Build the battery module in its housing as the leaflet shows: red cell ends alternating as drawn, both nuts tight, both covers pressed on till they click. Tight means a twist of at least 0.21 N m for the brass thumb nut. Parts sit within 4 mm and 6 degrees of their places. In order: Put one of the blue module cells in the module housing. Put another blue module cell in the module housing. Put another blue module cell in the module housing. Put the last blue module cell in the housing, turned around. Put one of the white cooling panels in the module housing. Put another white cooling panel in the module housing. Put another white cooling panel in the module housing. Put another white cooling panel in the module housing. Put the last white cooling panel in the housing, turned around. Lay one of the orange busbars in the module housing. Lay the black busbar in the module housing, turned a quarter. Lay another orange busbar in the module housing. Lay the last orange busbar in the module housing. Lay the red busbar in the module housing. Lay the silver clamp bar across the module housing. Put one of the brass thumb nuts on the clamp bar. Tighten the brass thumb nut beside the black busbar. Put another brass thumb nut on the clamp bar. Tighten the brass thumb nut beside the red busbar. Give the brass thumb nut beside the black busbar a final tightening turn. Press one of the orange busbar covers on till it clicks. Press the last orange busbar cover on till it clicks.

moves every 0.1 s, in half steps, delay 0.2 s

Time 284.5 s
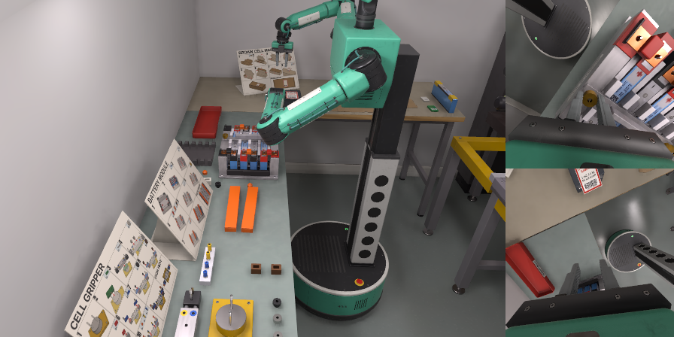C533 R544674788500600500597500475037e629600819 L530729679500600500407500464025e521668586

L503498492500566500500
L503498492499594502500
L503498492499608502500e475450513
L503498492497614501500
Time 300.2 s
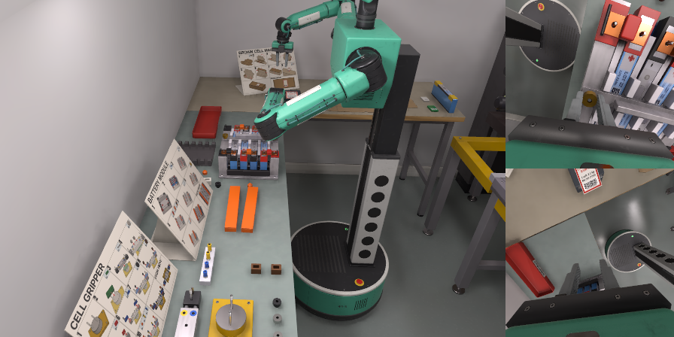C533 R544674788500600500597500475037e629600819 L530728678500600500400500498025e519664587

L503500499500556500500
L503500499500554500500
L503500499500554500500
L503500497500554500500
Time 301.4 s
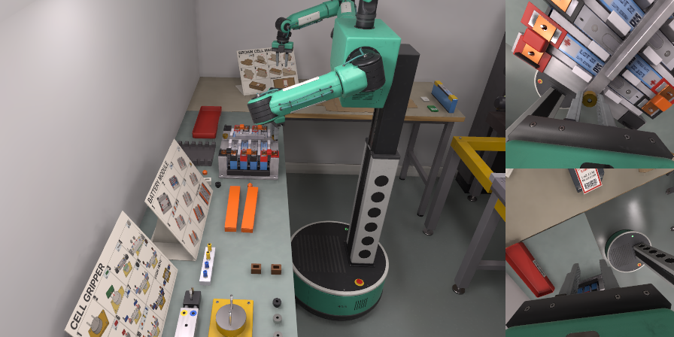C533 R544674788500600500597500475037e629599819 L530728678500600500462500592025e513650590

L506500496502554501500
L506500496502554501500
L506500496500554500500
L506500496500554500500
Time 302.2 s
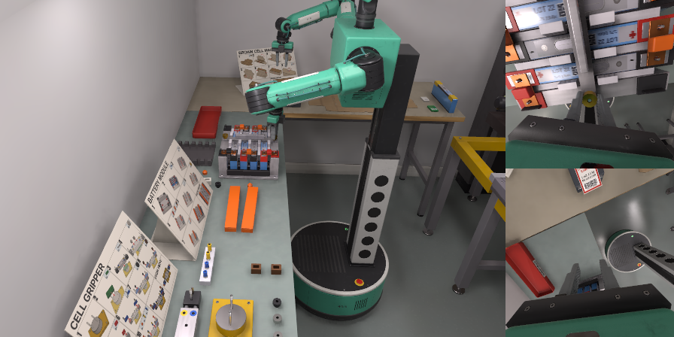C533 R544674788500600500597500475037e629599819 L530728679500600500544500590025e510640594

L504500493500554500500
L504500493500554500500
L504500493500554500500
L504500493500554500500
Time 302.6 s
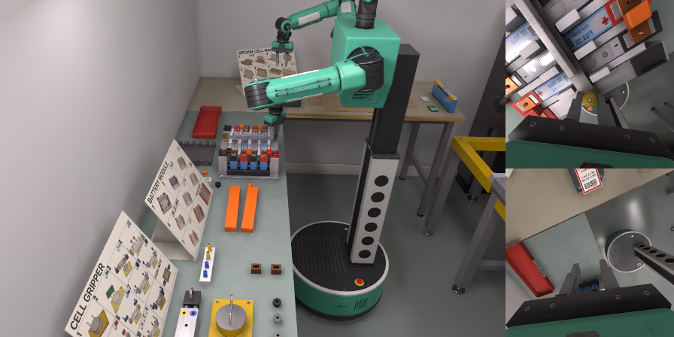C533 R544674788500600500597500475037e629599819 L530728679500600500576500565025e509637595

L504500493500554500500
L504500493500554500500
L504500493498546499500
L504500493498538499500
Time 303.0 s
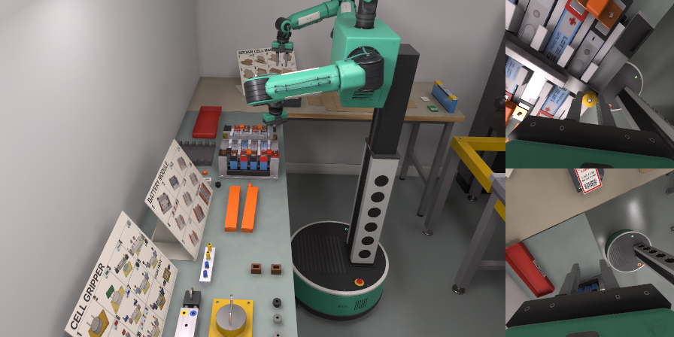C533 R544674788500600500597500475037e629599819 L530728679500600500593500536025e508635597

L504500493498522499500
hold
hold
L503498497500500500500
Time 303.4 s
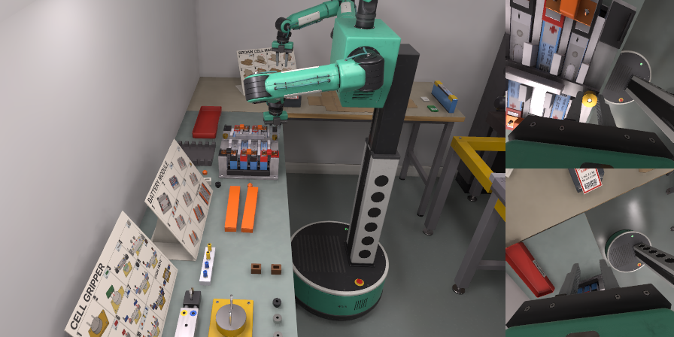C533 R544674788500600500597500475037e629599819 L530728679500600500599500514025e508632598

hold
hold
hold
L503498499
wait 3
L503498497500498500514
L503498497500484500511
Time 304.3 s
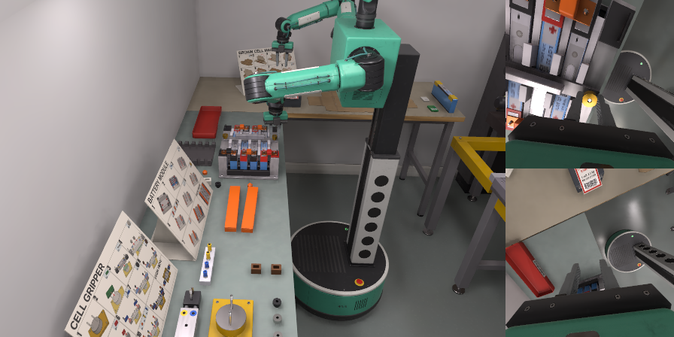C533 R544674788500600500597500475037e629599819 L530728679500600500599500514025e508633598

L502500494498464499500
L502500494498434499500
L501500496500408500500
L501498498500394500500
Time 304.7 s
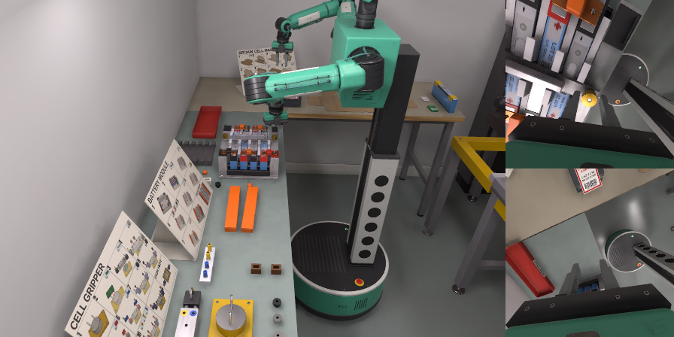C533 R544674788500600500597500475037e629599819 L530729678500600499595500531036e509635597

L503498497500390500500
L503498499500390500500e508532488
L503498499500390500500
L501498498499392502500
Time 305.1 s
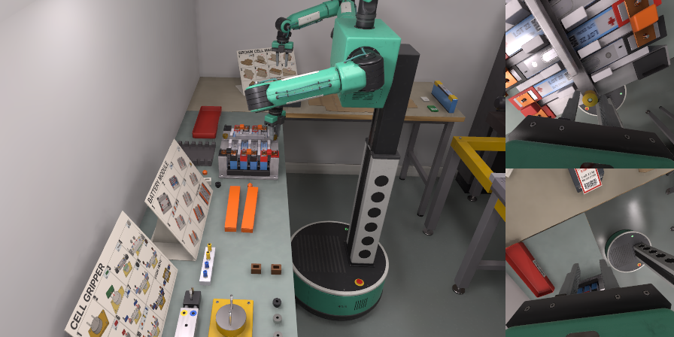C533 R544674788500600500597500475037e629600819 L530729678501600500546500589036e510642593

L501498498499392502500
L501500498500392500500
L503500497500392500500
L503500499500390500500e516538490
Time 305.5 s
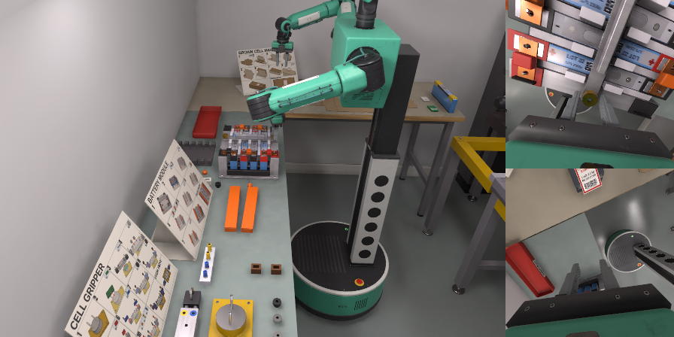C533 R544674788500600500597500475037e629600819 L530728678500600500478500598036e512648591

L503498499500392500500
L501498498500392500500
L501498496500394500500
L501498498500406500500
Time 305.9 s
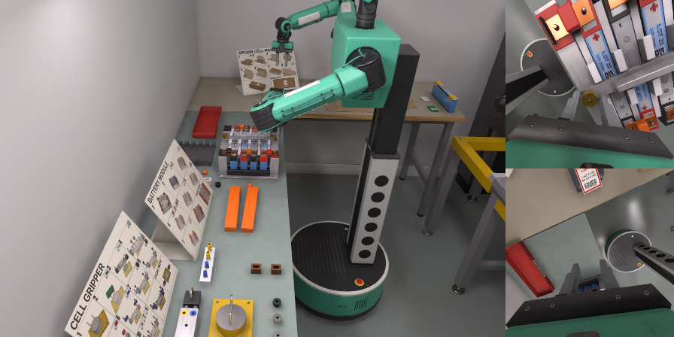C533 R544674788500600500597500475037e629600819 L530728678500600500410500543036e517659588

L503500499500424500500
L503500499500458500500
hold
hold
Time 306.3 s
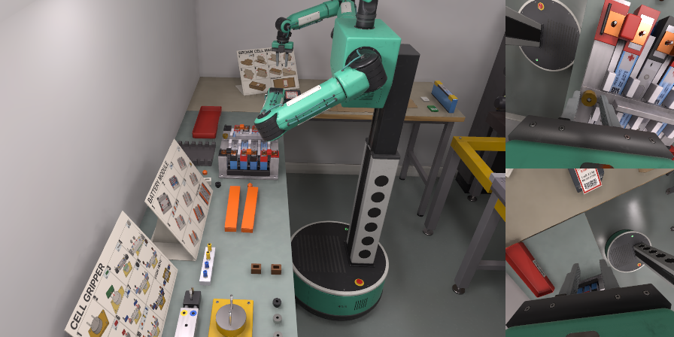C533 R544674788500600500597500475037e629600819 L530729678500600500402500483036e521666586

hold
L503498497500508500480
L503498497500518500500e492486506
L503498499500534500500
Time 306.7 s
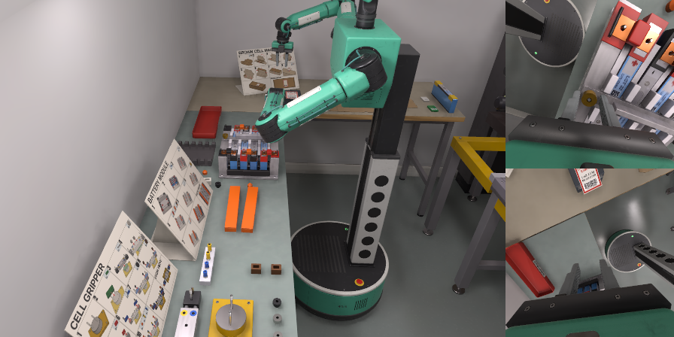C533 R544674788500600500597500475037e629600819 L530729678500600500402500481036e521666586

L501498498499546502500
L501498498499554502500
L501498498500552500500
L503498499500500500500
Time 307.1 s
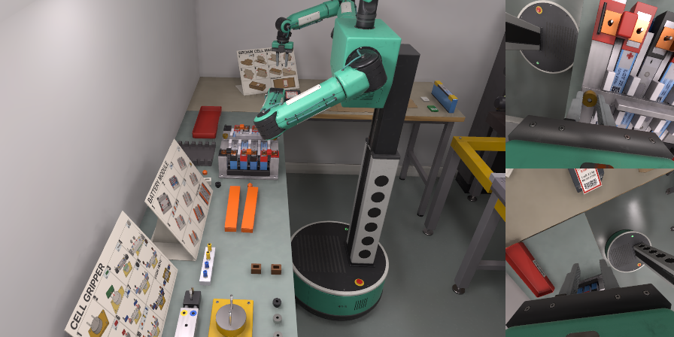C533 R544674788500600500597500475037e629600819 L530729678500600499400500502025e519663587

hold
hold
hold
hold
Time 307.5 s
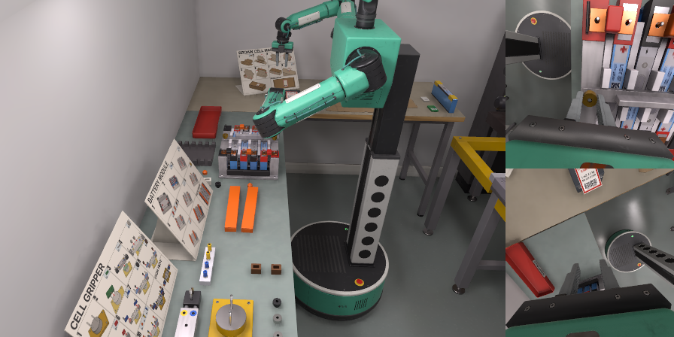C533 R544674788500600500597500475037e629600819 L530729678500600499401500513025e518662587

L503498499500500500500
L503498499500514500500
L503498499500528500500
L503498499500524500500
hold
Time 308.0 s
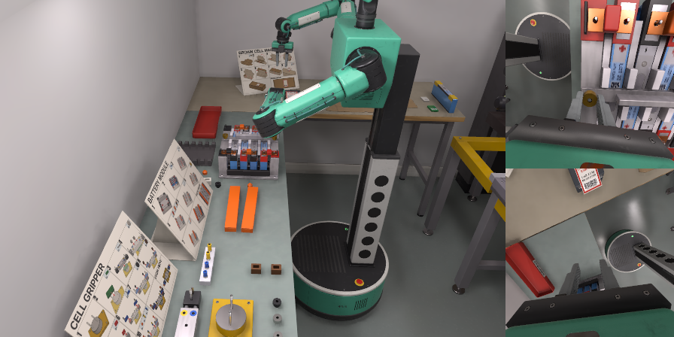C533 R544674788500600500597500475037e629599819 L530729678500600499402500522025e518661588

hold
L503498499502504501514
L503498499500504500512
L501498496500502500500
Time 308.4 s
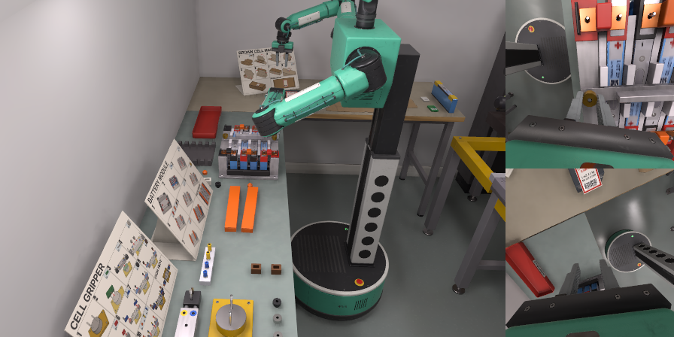C533 R544674788500600500597500475037e629599819 L530729678500600499404500526035e518660588

hold
hold
hold
L501494498
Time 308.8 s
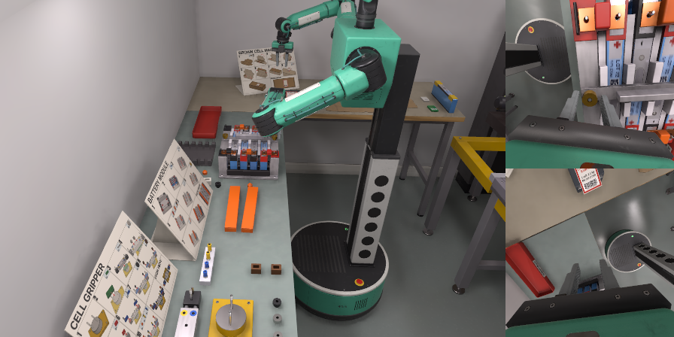C533 R544674788500600500597500475037e629599819 L530728678500600499404500527039e517660588

L503470499
L499444497500496500500
L475426498500482500500
L452424499500464500500
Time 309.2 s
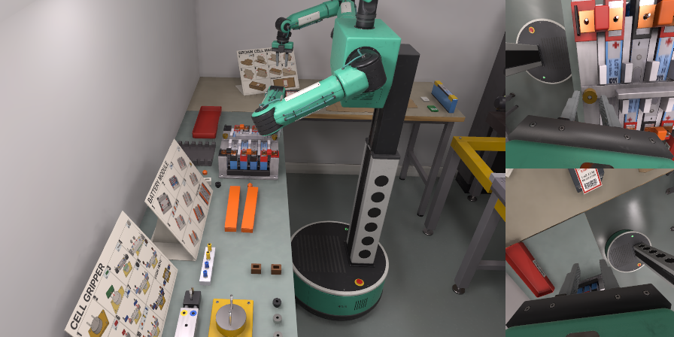C533 R544674788500600500597500475037e629599819 L530723678500600499404500526037e516658587

L428444502500448500500e489472496
L415470502500438500500
L411486502500434500500
L411492502501434503500
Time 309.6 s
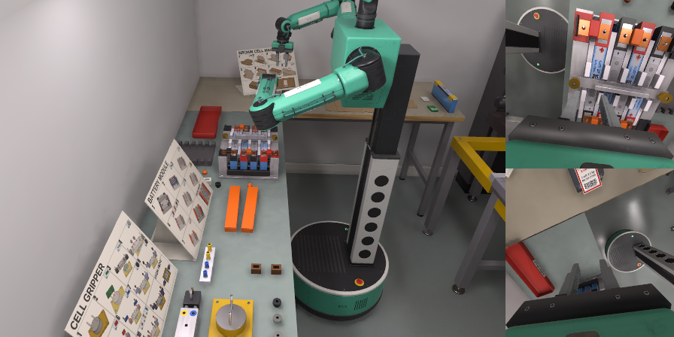C533 R544674788500600500597500475037e629599819 L515711679500600499400500491037e514652586

L411496502501436503500
L411500502502436501500
L411504502502434501500
L411508502499436502500e497496528
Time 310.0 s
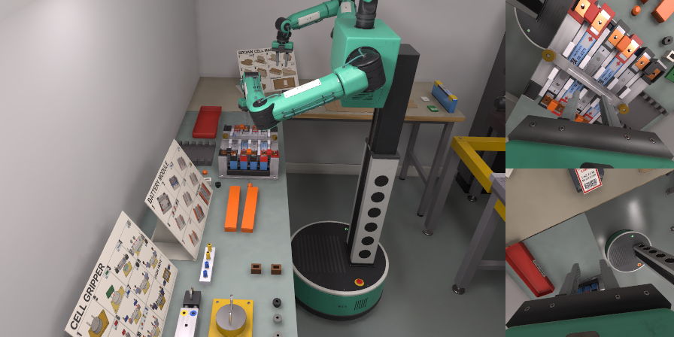C533 R544674788500600500597500475037e629599819 L496710679500600500416500446037e514653588

L413514503499438502500
L419518503501442503500
L434524501501452503500
L449530500502462501500
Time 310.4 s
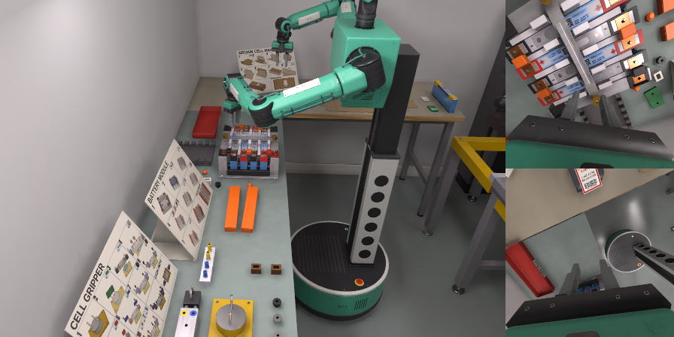C533 R544674788500600500597500475037e629599819 L479713680500600499444500417037e514653593

L473528499502478501500
L489522496499490502500
L499510497
hold
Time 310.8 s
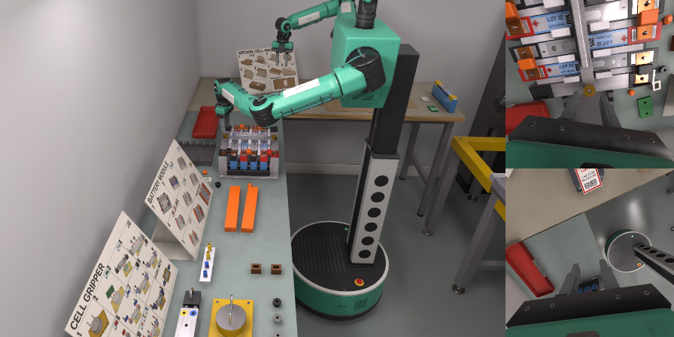C533 R544674788500600500597500475037e629599819 L470719680500600500466500406037e515656599

hold
L503498499
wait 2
L502520501
L504542501498500499500
